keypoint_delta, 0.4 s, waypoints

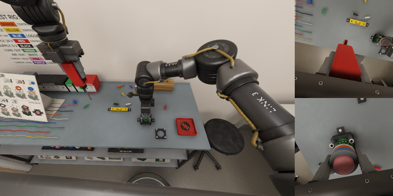R -8 561 365, 0 100 0, 3 0 100, 56. L -279 274 354, -1 100 -1, 100 1 -4, 42. Base. Camera 1520, 0 76 65, 100 0 0

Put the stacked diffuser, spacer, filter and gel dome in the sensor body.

R499504499500500506499500495 L499499499490500501510500500 B500500500
